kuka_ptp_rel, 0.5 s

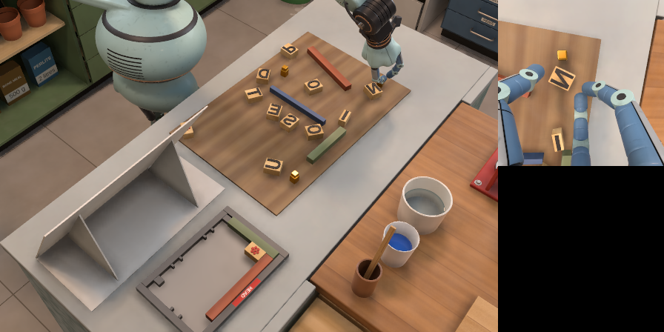R joints 103 63 52 31 62 16, -95 -718 102, 30 -22 -93, -66 -75 -4, 35, tips 0 -58 147, 9 5 147, -8 4 146. Torso joints 279. Base. Camera -1255 -798 1116, 57 23 -79, 38 -92 1

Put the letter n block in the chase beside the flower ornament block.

PTP_REL {A1 0.17, A2 1.29, A3 1.95, A4 0.99, A5 -2.65, A6 -2.12}
SET_base({forward 0.3, left -0.1, turn_left 0.01})
